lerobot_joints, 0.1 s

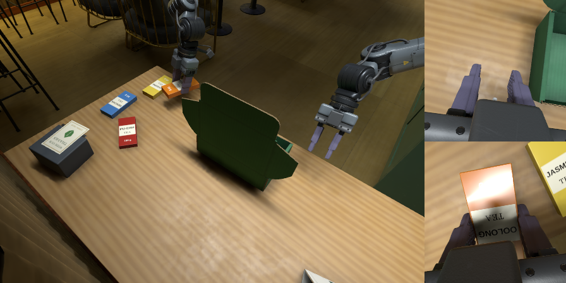R joints -8 58 -64 106 0 -51 97, 195 -311 76, 23 -9 -97, -37 -93 0, 57. L joints -12 45 -75 107 55 -41 31, 225 220 124, 60 6 -80, -3 -100 -9, 38. Torso joints 673. Base. Camera 775 205 678, -55 -34 -77, -57 82 5
{"right_j1.pos": -7.7, "right_j2.pos": 58.2, "right_j3.pos": -64.4, "right_j4.pos": 105.9, "right_j5.pos": 0.2, "right_j6.pos": -50.6, "right_j7.pos": 97.5, "right_grip.pos": 60, "left_j1.pos": -12.0, "left_j2.pos": 45.1, "left_j3.pos": -75.4, "left_j4.pos": 107.2, "left_j5.pos": 55.4, "left_j6.pos": -41.3, "left_j7.pos": 31.3, "left_grip.pos": 40, "t1.pos": 673.3, "forward.pos": 0.0, "left.pos": 0.0, "turn_left.pos": 0.0}

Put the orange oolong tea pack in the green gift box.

{"right_j1.pos": -9.4, "right_j2.pos": 63.7, "right_j3.pos": -61.3, "right_j4.pos": 115.6, "right_j5.pos": -3.9, "right_j6.pos": -54.8, "right_j7.pos": 101.4, "right_grip.pos": 56, "left_j1.pos": -12.0, "left_j2.pos": 45.2, "left_j3.pos": -75.4, "left_j4.pos": 107.3, "left_j5.pos": 55.5, "left_j6.pos": -41.3, "left_j7.pos": 31.2, "left_grip.pos": 40, "t1.pos": 673.1, "forward.pos": 0.0, "left.pos": 0.0, "turn_left.pos": 0.0}
